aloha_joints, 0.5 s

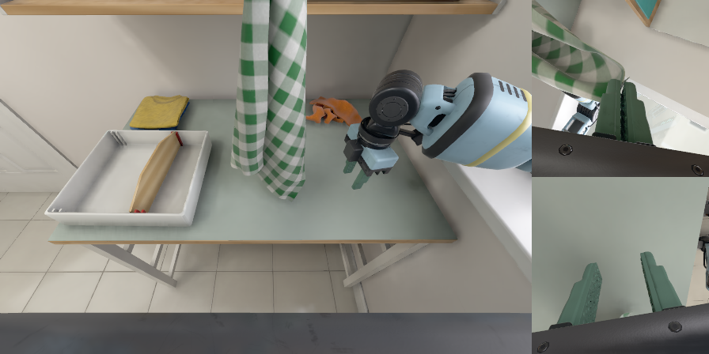R joints 110 44 -82 105 85 -94 -40, 503 -215 888, 0 0 -100, -98 -18 0, 40. L joints 140 14 -47 62 101 -86 -98, 555 2 1379, 28 -78 -56, 19 -52 83, 3. Torso joints 384. Base. Head 0 52. Camera 197 -1 1279, 61 0 -79, 0 -100 0
[2.449, 0.238, -0.825, 1.083, 1.756, -1.500, -1.715, 0.02, 1.920, 0.776, -1.429, 1.831, 1.477, -1.637, -0.707, 0.36, 0.384, 0.000, 0.000, 0.000, 0.000, 0.909]

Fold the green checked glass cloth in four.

[2.369, 0.381, -0.878, 1.302, 1.791, -1.593, -1.673, 0.04, 1.922, 0.776, -1.428, 1.832, 1.478, -1.639, -0.706, 0.36, 0.383, 0.000, 0.000, 0.000, 0.001, 0.909]
